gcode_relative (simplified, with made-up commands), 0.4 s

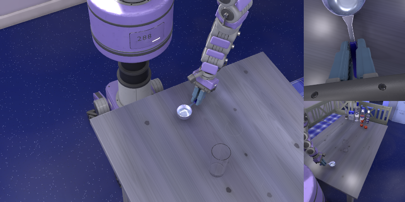R 386 114 786, 15 -34 -93, -91 -41 1, 13. Camera 1305 -508 2260, -54 25 -80, 42 91 0

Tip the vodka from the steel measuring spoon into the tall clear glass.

G91 G1 X0.3 Y-0.4 Z5.7 A0.2 B0.0 C0.7 S0.0
